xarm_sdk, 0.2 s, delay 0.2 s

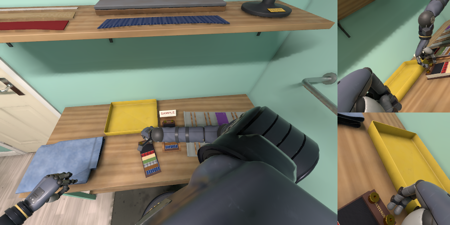R 462 -198 49, 0 -1 -100, 100 2 0, 31, tips 14 24 124, 24 70 125, 6 70 126, -10 41 62, -22 40 56. L 451 176 191, 18 -46 -87, -30 81 -50, 0, tips 21 -44 80, 18 -48 125, 6 -44 75, -10 -40 66, -22 -38 60. Base. Head -42 52. Camera 106 -51 795, 46 -41 -79, -67 -74 0
right.set_servo_cartesian([461.8, -198.3, 48.7, -179.9, 0.3, 90.9])
right.set_gripper_position(277)
right.move_thumb(14.4, 24.0, 123.9)
right.move_index(23.7, 70.4, 125.4)
right.move_middle(6.2, 70.3, 125.6)
right.move_ring(-9.8, 40.7, 62.2)
right.move_little(-21.6, 39.6, 56.1)
left.set_servo_cartesian([451.2, 176.0, 190.5, -150.3, 0.3, -159.4])
left.set_gripper_position(0)
left.move_thumb(21.5, -44.4, 80.2)
left.move_index(17.5, -47.9, 124.6)
left.move_middle(6.4, -43.8, 74.6)
left.move_ring(-10.3, -40.3, 66.0)
left.move_little(-22.0, -38.5, 60.1)
base.move(0.0, 0.0, 0.0)
head.move(-42.1, 51.9)

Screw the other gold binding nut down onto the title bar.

right.set_servo_cartesian([462.1, -198.9, 46.9, -179.9, -0.4, 129.7])
right.set_gripper_position(154)
right.move_thumb(14.9, 31.9, 124.7)
right.move_index(23.7, 63.1, 125.5)
right.move_middle(6.3, 61.9, 125.7)
right.move_ring(-9.8, 39.9, 65.7)
right.move_little(-20.7, 39.1, 59.2)
left.set_servo_cartesian([451.2, 176.2, 190.3, -150.3, 0.2, -159.4])
left.move_thumb(21.4, -44.3, 80.2)
left.move_index(17.5, -48.0, 124.7)
left.move_middle(6.6, -43.7, 74.3)
left.move_ring(-10.0, -39.6, 66.7)
left.move_little(-22.0, -38.4, 60.1)
base.move(-0.1, -0.2, 0.0)
